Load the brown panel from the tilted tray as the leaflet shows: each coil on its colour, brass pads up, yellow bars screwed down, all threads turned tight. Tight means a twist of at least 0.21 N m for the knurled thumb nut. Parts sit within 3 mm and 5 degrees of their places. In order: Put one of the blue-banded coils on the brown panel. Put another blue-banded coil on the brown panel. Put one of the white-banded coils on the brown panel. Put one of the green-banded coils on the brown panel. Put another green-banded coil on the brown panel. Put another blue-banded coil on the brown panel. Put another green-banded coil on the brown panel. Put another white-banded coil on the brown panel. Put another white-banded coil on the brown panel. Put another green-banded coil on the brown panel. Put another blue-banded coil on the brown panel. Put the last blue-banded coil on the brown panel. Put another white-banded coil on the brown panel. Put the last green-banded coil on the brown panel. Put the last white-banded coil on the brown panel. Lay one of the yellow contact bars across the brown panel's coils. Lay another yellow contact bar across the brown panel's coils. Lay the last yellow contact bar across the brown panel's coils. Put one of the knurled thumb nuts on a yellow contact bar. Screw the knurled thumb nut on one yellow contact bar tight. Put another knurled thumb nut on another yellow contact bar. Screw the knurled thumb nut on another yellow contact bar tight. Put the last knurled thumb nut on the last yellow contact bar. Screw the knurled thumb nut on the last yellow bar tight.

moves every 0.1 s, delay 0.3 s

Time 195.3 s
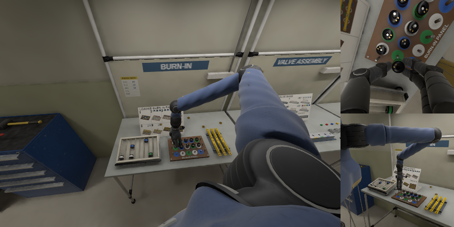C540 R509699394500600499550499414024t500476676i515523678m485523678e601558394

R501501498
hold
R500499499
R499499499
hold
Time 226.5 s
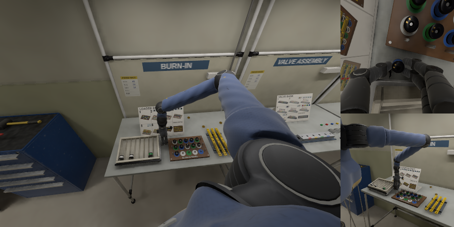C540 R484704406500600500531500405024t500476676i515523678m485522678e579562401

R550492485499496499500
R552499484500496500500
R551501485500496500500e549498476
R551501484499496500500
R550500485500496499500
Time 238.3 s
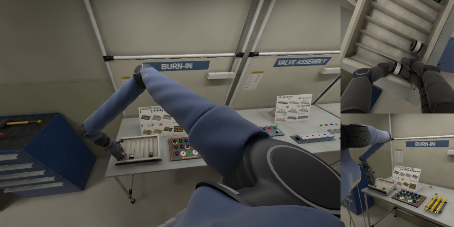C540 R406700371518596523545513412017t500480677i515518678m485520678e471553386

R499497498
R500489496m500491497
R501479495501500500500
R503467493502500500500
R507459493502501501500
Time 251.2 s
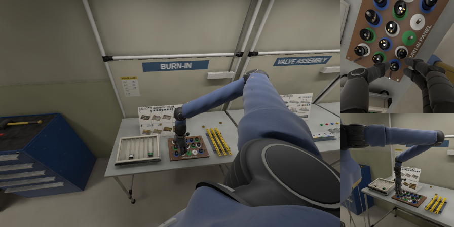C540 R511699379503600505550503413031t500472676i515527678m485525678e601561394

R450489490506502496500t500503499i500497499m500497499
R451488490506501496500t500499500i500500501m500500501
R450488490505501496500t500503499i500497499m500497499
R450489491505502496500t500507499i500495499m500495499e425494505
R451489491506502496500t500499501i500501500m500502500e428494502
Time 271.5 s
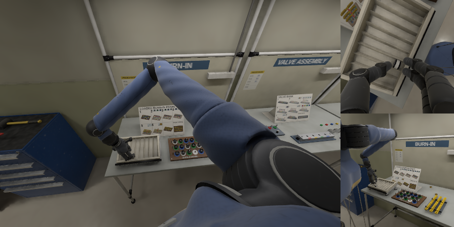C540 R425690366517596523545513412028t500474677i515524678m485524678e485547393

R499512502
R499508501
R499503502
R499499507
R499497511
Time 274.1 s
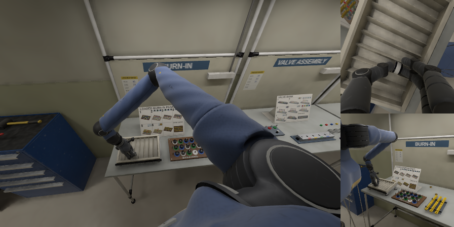C540 R424700374517596523545513412017t500480677i515518678m485521678e486554394

Rt500507498
R500497498t500507498m500491497
R500488496i500498499m500489497
R502478495499501500500
R512471495495502501500
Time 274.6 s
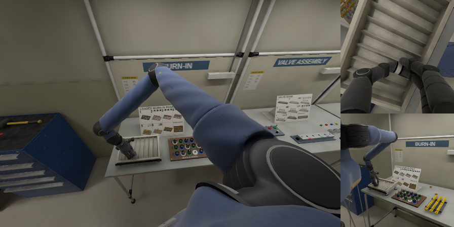C540 R424700374517596523545513412012t500483676i515513676m485522678e486554394

R525470495490502502500e544481516
R538480499486503503500e559482519
R547491503485504503500e568490519
R551497505484504503500
R552499504483504503500
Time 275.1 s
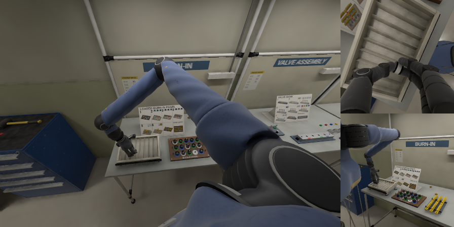C540 R432688372516598514543506410011t500483676i515512675m485521678e504544400

R553499504483504503500
R555499504483504504500e583508504
R556499504483505504500e580507499
R556499505483505504500
R553507505483504503500
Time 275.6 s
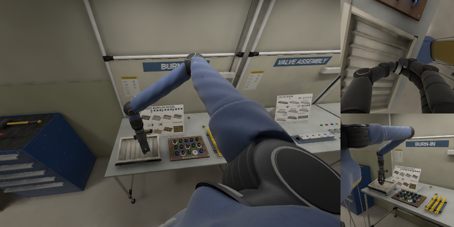C540 R458688374510598484537481409011t500483676i515512675m485521678e545547406

R549518504483504503500
R536529503484504503500
R522536502485504503500e509527498
R509532501489503502500e498528500
R503521500494502501500e499524499
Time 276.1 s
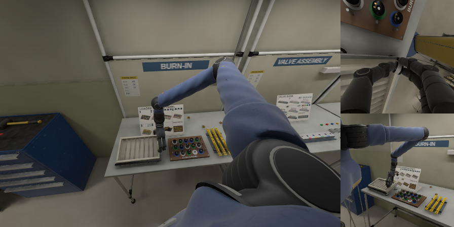C540 R485693376502589454532456416011t500483676i515512675m485521678e575555403

R501512498497501501500e498516500
R500505498498500501500
R500502498
hold
Ri500499500m500488496
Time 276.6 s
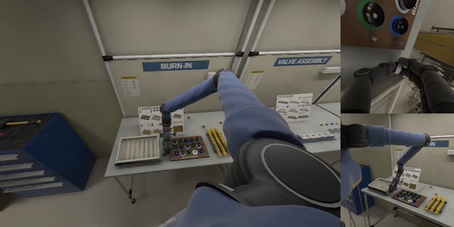C540 R489706376497581441530444423011t500483676i515512675m485521678e574565402

hold
R500499499
R500505499502501501500
R500515499504501501500
R500516498
R499511499t500506498m500490496
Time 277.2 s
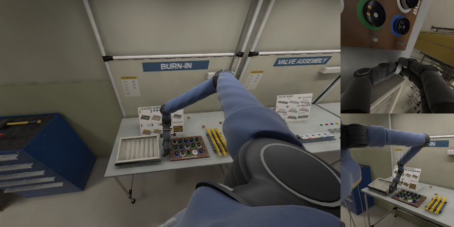C540 R489707377497581441530444423011t500483676i515511675m485521678e574566402

R500505499t500503499m500495498
Rt500499500m500501500
Rt500498500i500502500m500501500
R500499498t500496500i500504500m500502500
Rm500502500
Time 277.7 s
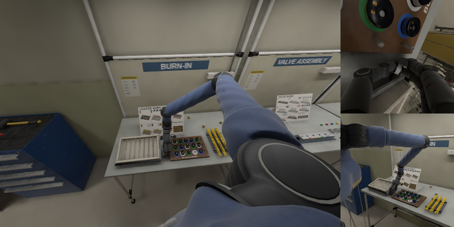C540 R489713377496582443530447421011t500483676i515511675m485522678e574569402

hold
Rt500497501
Rt500496501i500502500m500499500
R501498504501500500500t500492501i500506501m500499500
R502496512502500500500i500506502
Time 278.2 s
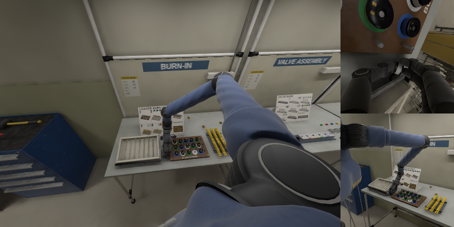C540 R489714377496582443530447421016t500481675i515514675m485525678e574569402

R501494512507500500500t500488502i500509502m500503500
R499494505514500499500i500506502m500501500
R497495497519500498500t500488501i500509501m500505500
R497496493520500498500t500493501i500504501m500502500e504489500
R497499492520500498500t500497499i500507500m500506499e501495500
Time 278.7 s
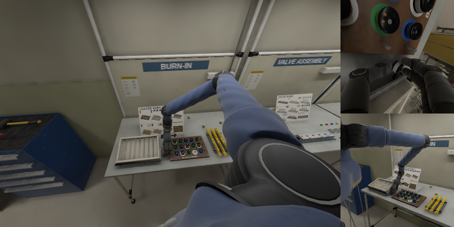C540 R490712381496586449530453417029t500472676i515522677m485525678e576566402

R496501492520500498500t500501499i500505500m500505500e501508499
R496503492520500498500t500502499e500514499
R496505493520500498500e491510502
R497503495514500499500t500501500
R498501497506500499500
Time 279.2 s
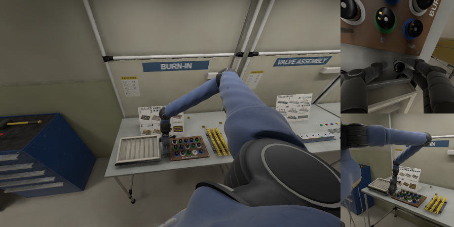C540 R488712380499599483529484406044t500465676i515531678m485531678e578565402

hold
hold
R498501496
R495503494t500504500i500496500m500495500
R495502495t500511500i500488500m500488500
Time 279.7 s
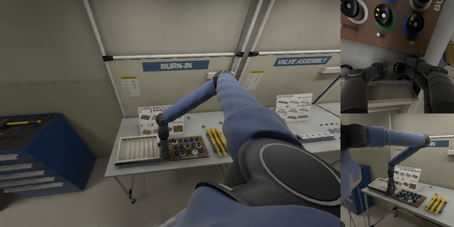C540 R487714379500600499529499404044t500466676i515532678m485532678e574566403

Rt500511500i500488500m500488500
Rt500501500i500499500m500498500
Rt500503499i500497499m500497499
Rt500507498i500494498m500496498
Rt500511497i500491498m500492498
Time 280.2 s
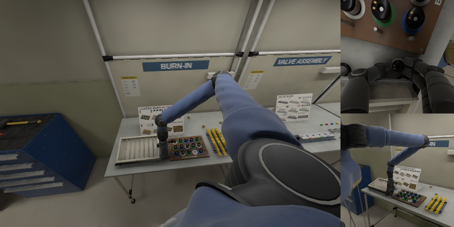C540 R486715377500600499529499404026t500474677i515524679m485522678e572567403

hold
Rm500494498
Ri500491497
Rt500507498i500493498m500495499
R500497499t500506498i500494498m500497499
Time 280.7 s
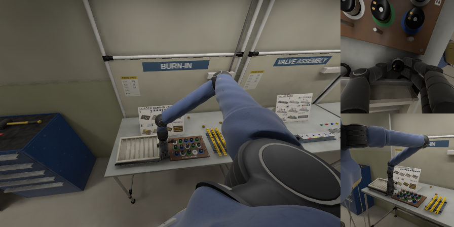C540 R486715377500600499529499404023t500476676i515523678m485520678e572567403

R500488499500499500500
R502477499500498500500
R507465499501497500500m500496499
R515459499500496500500e526475495
R529463501500496500500e540476490
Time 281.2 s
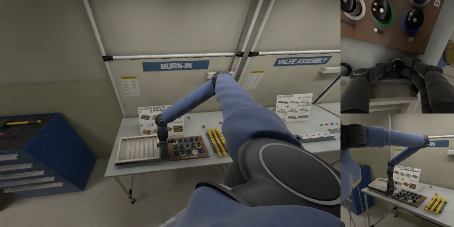C540 R486712377500600499530499405024t500476676i515523678m485521678e574565403

R542472503500496499500t500507498i500493498m500495499
R550485504500495499500t500508497i500492497m500494498
R554495504499495499500t500509497
R555500504500495500500i500491497
R555502503500495500500t500507498i500493498m500495498e557500468
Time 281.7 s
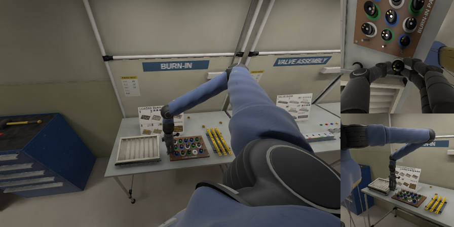C540 R500695379500600500537500407023t500476676i515523678m485520678e597555396

R555502502500495499500t500508497i500492498
R554502503500495499500t500508498i500493498e558510460
R554503504500495500500i500492498
R551506503500496500500t500509497m500494498
R537508502501497500500
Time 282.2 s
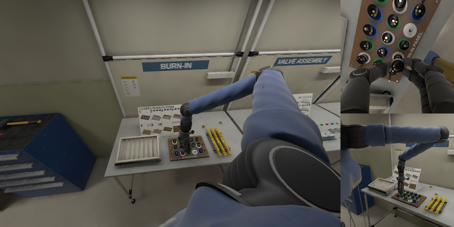C540 R530696382500600499546500411023t500476676i515523678m485520677e627557378

R522511501501497499500t500508498i500493498m500495499
R509509500t500506498i500494498m500496499
R501505500
R499501499
R500500498m500496499
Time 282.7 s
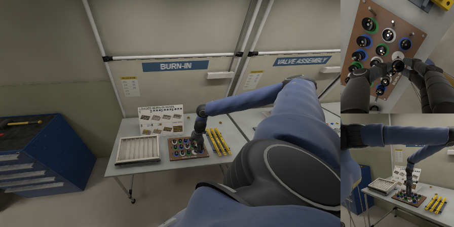C540 R549701384500600500552500414023t500476676i515523678m485520678e640560367

R501500498
hold
R500499498
hold
hold
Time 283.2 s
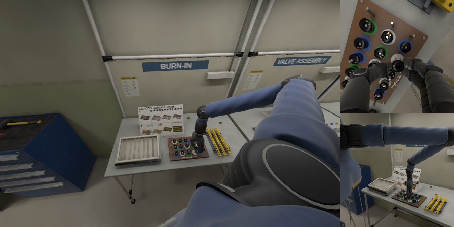C540 R550703384500600500552500414023t500476676i515523678m485520678e641560367

hold
R498500498
R496501498
R497503498
R499504499
R499508499
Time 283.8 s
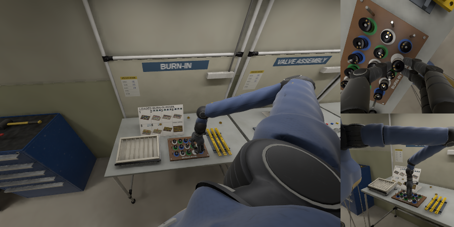C540 R549703384500600500552500414023t500476676i515523678m485520678e640560368

R499512499
R500512499
R500510499
R500506498
R500503498
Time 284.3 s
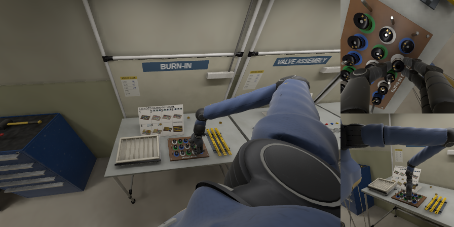C540 R549709384501600500552499414023t500476676i515523678m485521678e637561370

hold
hold
R499499499t500505499i500495499m500497499
Rt500502500i500498500m500499500
Rt500499500i500501500m500501500
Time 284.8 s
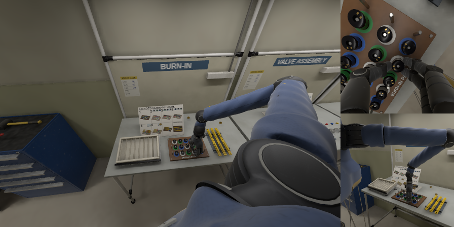C540 R549711384500600500552500414023t500476676i515523678m485520678e636562371

Rt500498500i500502500m500502500
Rt500496500i500503500m500503500
Ri500503500m500503500
Rt500497500
Rt500497500i500502500
R500498498
R500490498
R500481499500502500500t500501500m500502500
R501478500500508500500t500501500m500503500
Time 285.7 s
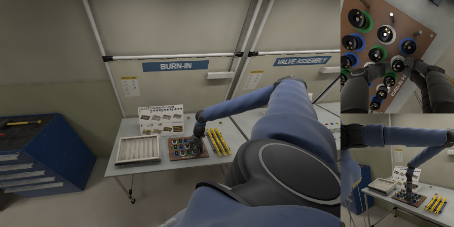C540 R549711384500600500552500414033t500471676i515528678m485525678e636562371

R503480501500513500500t500503500i500497500m500499500
R506483503500516500500t500501499i500497499m500497499
R508484505500518500500t500502500i500497500m500498500
R512488507500519499500t500502499i500498499m500498499
R514491509500519499500t500501501i500499500m500500501
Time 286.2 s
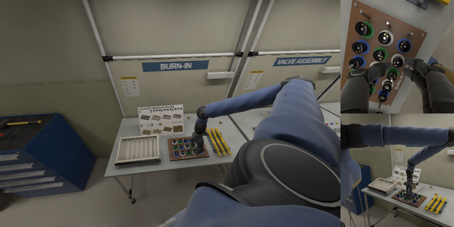C540 R550702385500600500536500407031t500473676i515526678m485525678e642560366

R515495510500518500500t500501500i500498500m500498500
R516498510500518500500t500500501i500500501m500501501
R517499511500519500500m500501500
R516499511500519500500m500501500
R516499510500519499500
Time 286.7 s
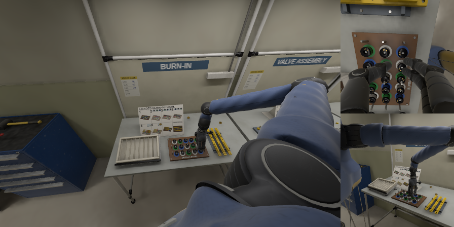C540 R558698391500600500502500400027t500474676i515524678m485524678e647559360

R516499510500518499500
R516499510501518500500
R516499510501519500500
R516499510500519500500
R516499510500518500500
